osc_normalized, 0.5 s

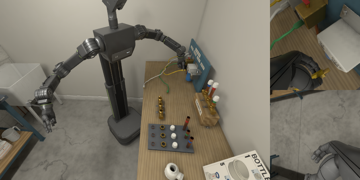R 305 -651 1117, 94 -10 -32, -34 -35 -88, 33, tips 13 16 104, 20 62 105, 6 62 105, -8 34 56, -18 33 50. L 362 551 1006, 58 -30 -75, 52 -58 63, 12, tips 14 -29 103, 21 -53 105, 7 -54 105, -9 -36 47, -18 -35 43. Base. Camera 922 -495 1723, -60 45 -66, 63 77 -5

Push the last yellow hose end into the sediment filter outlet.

[0.003, 0.001, 0.000, 0.000, 0.000, 0.000, 0.17, 0.000, 0.000, 0.000, 0.000, 0.000, 0.000, 0.000, 0.000, 0.000, 0.000, 0.000, 0.000, 0.000, 0.000, 0.000, 0.014, 0.017, -0.009, -0.020, -0.004, 0.053, 1.00, 0.006, 0.000, 0.000, 0.000, 0.000, 0.000, 0.000, 0.000, 0.000, 0.000, 0.000, 0.000, 0.000, 0.000, 0.000, 0.000, 0.000, 0.000]
